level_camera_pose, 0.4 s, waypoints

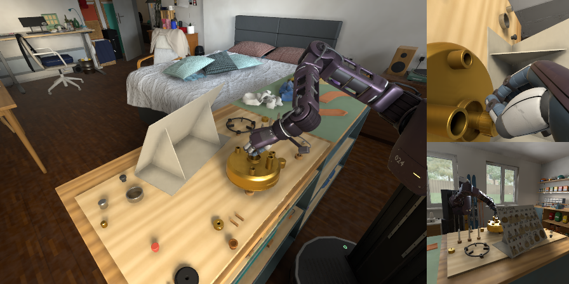R 136 434 559, -10 87 49, -98 -1 -20, 0, tips 25 48 93, 19 50 103, 6 53 104, -8 34 48, -18 34 44. Base. Camera 573, -1 58 82, 100 1 0
R534609390490587549402499480000t500500500i500500500m500500500r500500500l500500500 B500500500

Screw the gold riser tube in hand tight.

R535609390490587549402500480040t485460511i501512502m499510502r500499506l501499504
